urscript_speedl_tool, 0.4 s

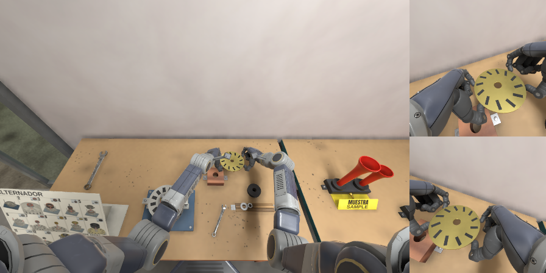R 196 734 443, -44 90 -1, -2 0 100, 30, tips 15 15 107, 16 78 108, 7 43 74, -10 40 66, -21 39 59. L 86 736 441, 44 90 0, 1 -1 -100, 30, tips 15 -16 107, 16 -78 108, 7 -43 74, -10 -40 66, -22 -39 60. Base. Head 0 50. Camera 810, 0 77 64, 100 0 0

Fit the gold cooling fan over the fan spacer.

speedl(in_tool([-0.001, 0.000, 0.000, 0.00, 0.00, 0.00]), a=5) # right
rq_move(176) # right
set_thumb([0.000, 0.002, -0.002]) # right
set_index([0.000, 0.000, -0.003]) # right
set_middle([0.000, 0.000, 0.000]) # right
set_ring([0.000, 0.000, 0.000]) # right
set_little([0.000, 0.000, 0.000]) # right
speedl(in_tool([0.002, 0.000, 0.001, 0.00, 0.00, 0.00]), a=5) # left
rq_move(177) # left
set_thumb([0.000, 0.000, 0.000]) # left
set_index([0.000, 0.000, 0.000]) # left
set_middle([0.000, 0.000, 0.000]) # left
set_ring([0.000, 0.000, 0.000]) # left
set_little([0.000, 0.000, 0.000]) # left
set_base([-0.008, 0.010, 0.000])
set_head([0.00, 0.00])
